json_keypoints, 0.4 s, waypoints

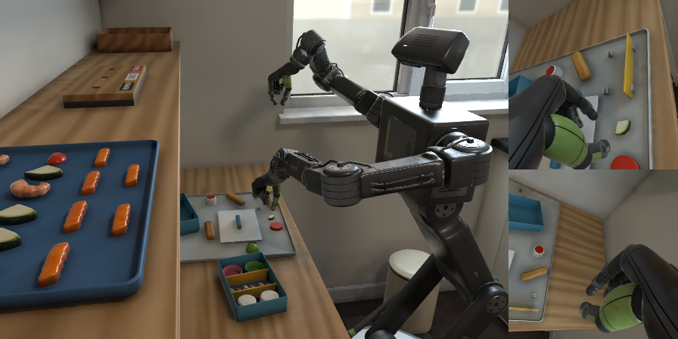R 379 -334 374, 0 1 -100, 90 -43 0, 2, tips 15 35 124, 16 59 126, 7 44 74, -10 41 66, -21 39 59. L 444 -173 69, -1 0 -100, -45 89 1, 16, tips 15 -25 125, 15 -69 125, 7 -44 74, -10 -41 66, -22 -39 60. Base. Camera 725 1058 740, -17 -90 -40, -98 18 0
{"right": {"points": [378.6, -335.2, 494.5, 368.7, -329.3, 374.5, 388.5, -338.6, 374.4], "thumb": [15.1, 34.5, 124.3], "index": [15.6, 59.3, 125.5], "middle": [6.7, 43.5, 73.8], "ring": [-9.8, 40.6, 66.4], "little": [-21.4, 38.7, 59.3]}, "left": {"points": [445.6, -172.8, 189.3, 436.0, -156.6, 69.4, 452.2, -188.9, 69.2], "thumb": [15.1, -25.1, 124.6], "index": [15.3, -68.6, 125.2], "middle": [6.5, -43.9, 74.1], "ring": [-9.6, -40.6, 65.6], "little": [-21.6, -39.2, 59.7]}, "base": [0.0, 0.0, 0.000]}

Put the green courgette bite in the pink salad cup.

{"right": {"points": [378.5, -335.8, 494.2, 368.6, -330.0, 374.3, 388.5, -339.4, 374.2], "thumb": [15.2, 34.0, 124.5], "index": [15.5, 59.2, 125.5], "middle": [6.7, 43.5, 73.9], "ring": [-9.8, 40.6, 66.5], "little": [-21.2, 38.7, 59.3]}, "left": {"points": [435.2, -186.4, 153.0, 427.1, -169.5, 33.1, 442.2, -202.4, 32.9], "thumb": [15.2, -25.3, 124.6], "index": [15.3, -68.9, 125.9], "ring": [-9.6, -40.7, 65.6], "little": [-20.6, -39.5, 59.6]}, "base": [-0.1, 0.0, 0.000]}
